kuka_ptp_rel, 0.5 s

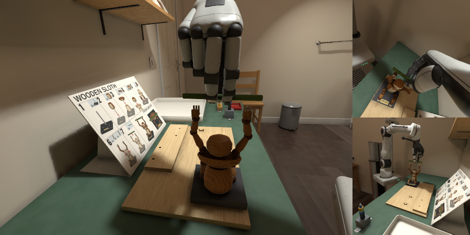R joints -2 -1 98 -4 116 -149, 441 129 278, 2 -1 -100, -36 93 -1, 5, tips 21 53 177, 33 80 178, 5 79 177, -15 61 79, -31 59 72. Torso joints 409. Camera 315 462 360, 55 -75 -35, -82 -57 -6

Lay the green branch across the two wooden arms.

PTP_REL {A1 -0.35, A2 -0.23, A3 0.71, A4 0.27, A5 -0.75, A6 -0.07}
GRIP(0.0)
SET_thumb({thumb_x -1.9, thumb_y -0.2, thumb_z 0.2})
SET_middle({middle_x 0.2, middle_y 2.0, middle_z 1.5})
